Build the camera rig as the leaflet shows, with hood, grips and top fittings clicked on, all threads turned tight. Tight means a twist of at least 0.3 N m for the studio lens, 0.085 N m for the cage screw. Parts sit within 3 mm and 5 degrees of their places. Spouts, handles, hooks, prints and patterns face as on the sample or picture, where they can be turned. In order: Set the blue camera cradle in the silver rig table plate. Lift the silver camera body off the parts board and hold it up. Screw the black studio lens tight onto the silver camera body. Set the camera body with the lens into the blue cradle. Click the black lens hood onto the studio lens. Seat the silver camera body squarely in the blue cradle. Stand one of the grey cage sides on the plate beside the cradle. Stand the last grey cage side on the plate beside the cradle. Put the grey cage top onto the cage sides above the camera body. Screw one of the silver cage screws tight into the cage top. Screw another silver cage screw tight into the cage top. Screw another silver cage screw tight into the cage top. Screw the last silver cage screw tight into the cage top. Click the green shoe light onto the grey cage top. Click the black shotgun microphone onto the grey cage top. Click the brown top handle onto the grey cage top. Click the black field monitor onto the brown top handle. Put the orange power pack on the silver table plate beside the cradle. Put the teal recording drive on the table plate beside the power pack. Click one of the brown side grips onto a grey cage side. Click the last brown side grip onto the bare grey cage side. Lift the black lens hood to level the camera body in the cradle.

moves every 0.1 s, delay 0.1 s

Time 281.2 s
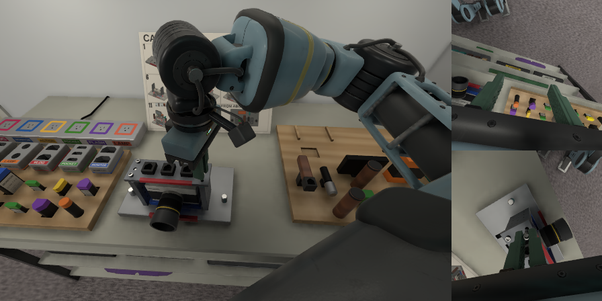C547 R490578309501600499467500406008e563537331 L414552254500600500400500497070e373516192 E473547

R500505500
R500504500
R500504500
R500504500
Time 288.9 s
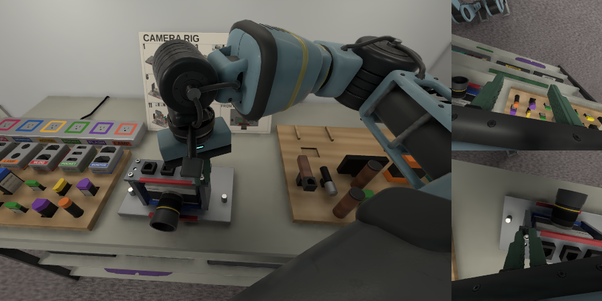C547 R490583309503600501403503475009e562536331 L414552254500600500400500497070e373516192 E473547

R500500500501560500500
R500500500500560500500e500493499
R500500500500560499500
R500500500501561499500
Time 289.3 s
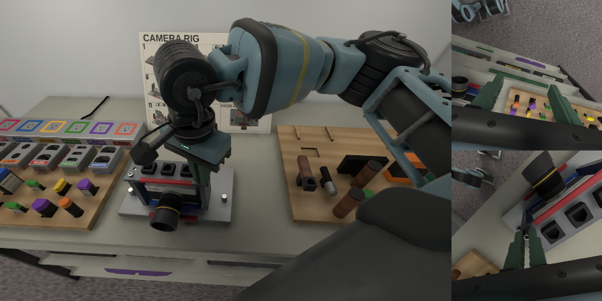C547 R490583309503600500420502560009e563534331 L414552254500600500400500497070e373516192 E473547

R500500500501560499500
R500500500501560500500e500492499
R500500500501560500500
R500500500501560500500
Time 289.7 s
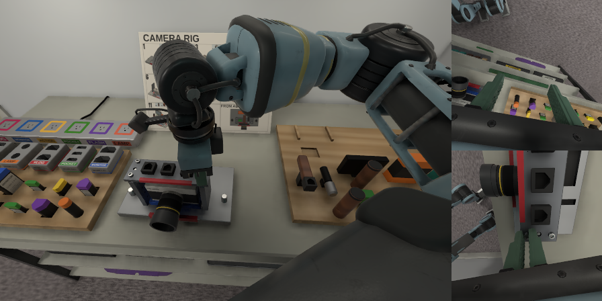C547 R490583309503600501496499600009e563531330 L414552254500600500400500497070e373516192 E473547

R500500500500560500500
R500500500500560500500
R500500500501560499500e500492499
R500500499501560499500
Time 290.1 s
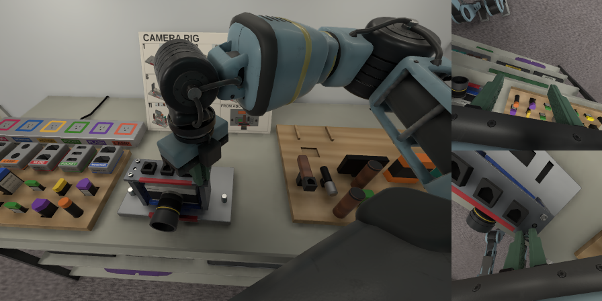C547 R490583309502600500575498566009e563530330 L414551254500600500400500497070e373516192 E473547

R500500499500560499500
R500500499500560499500e499490498
R500500500500559499500
R499500499501554500500
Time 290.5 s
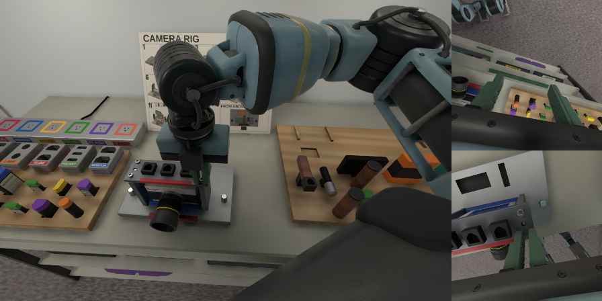C547 R490583309503600500599497483009e563526329 L414552254500600500400500497070e373516192 E473547

R499500500501543500500
R499500500500508500500
R499500500499473500510
R500500500499451500508
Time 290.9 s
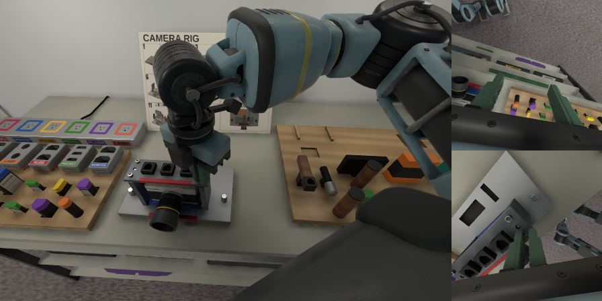C547 R490583309503600501586498450009e563524329 L414551254500600500400500497070e373516192 E473547

R500500500499442500500e500505501
R500500500500439501500
R500499500500440501500
R500500500499441500500
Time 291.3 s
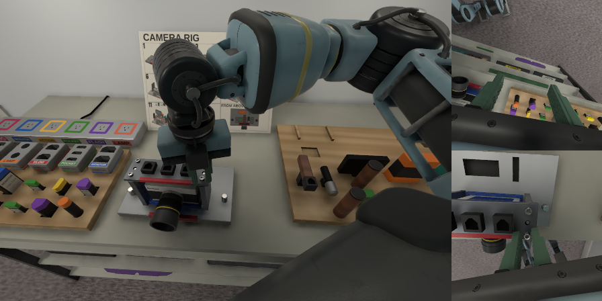C547 R490583309503600501598497521017e563527329 L414551254500600500400500497070e373516192 E473547

R500501500499440500500e499505501
R500500500500439500500
R500500500500440501500
R500501500499441500500
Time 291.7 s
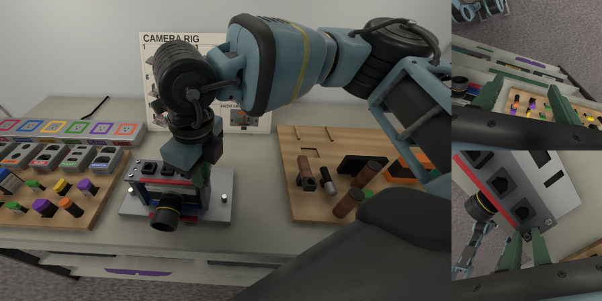C547 R490583309503600501535498594017e563530330 L414552254500600500400500497070e373516192 E473547

R500500501499440500500e501505501
R500500500499440500500
R500499500499440501500
R500499500499440501500e499504500
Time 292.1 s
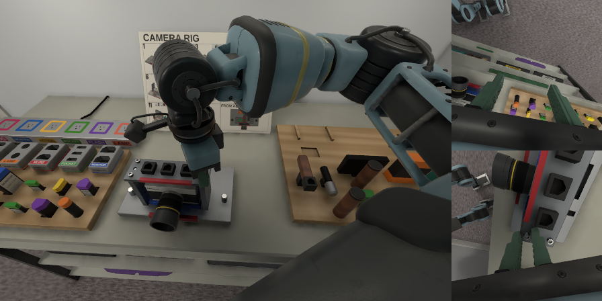C547 R490583309503600500450501587017e563532330 L414551254500600500400500497070e373516192 E473547

R501500500500440500500
R500500500500441500500
R500501500499440500500e499503500
R500500500499439500500
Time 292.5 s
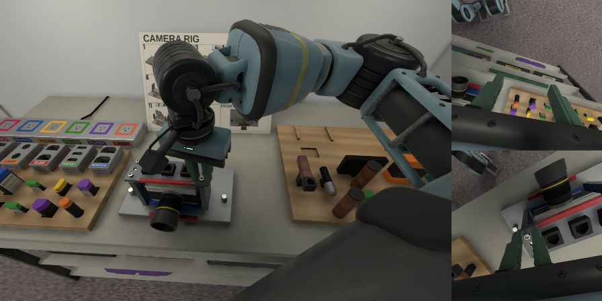C547 R490583309503600501401503516017e562535331 L414552254500600500400500497070e373516192 E473547

R500500500499440501500
R500500500499440501500
R500500501500441500500
R500500500500445500500e498500500
